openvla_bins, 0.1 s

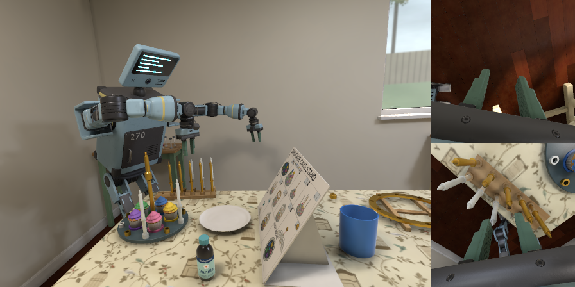R -128 43 1105, 5 98 20, -65 19 -73, 34. L 303 -23 1689, 18 96 21, 77 -1 -64, 40. Base. Camera 470, -6 -98 -19

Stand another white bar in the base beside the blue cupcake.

129 142 134 128 128 128 80 128 128 128 128 128 128 92 128 128 128
